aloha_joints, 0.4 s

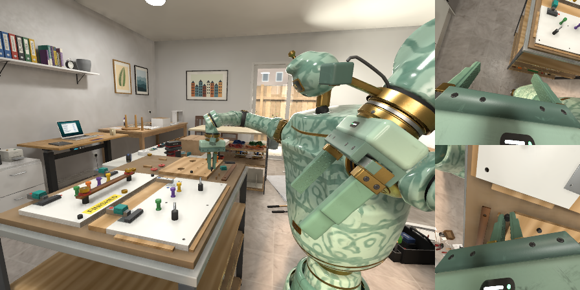R joints 124 71 -104 126 133 -110 -8, 418 -312 90, 1 -1 -100, 99 14 0, 11. L joints 149 100 -89 134 146 -115 55, 369 372 254, 54 -22 -81, -38 -92 -1, 110. Torso joints 228. Base. Camera 520 610 376, -13 -97 -20, -99 13 2
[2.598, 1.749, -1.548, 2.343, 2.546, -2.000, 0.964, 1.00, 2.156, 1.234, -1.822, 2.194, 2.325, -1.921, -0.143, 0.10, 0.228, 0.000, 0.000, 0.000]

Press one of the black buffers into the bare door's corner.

[2.598, 1.748, -1.548, 2.344, 2.546, -1.999, 0.965, 1.00, 2.112, 1.046, -1.804, 2.333, 2.279, -1.809, 0.039, 0.00, 0.228, 0.000, 0.000, 0.000]
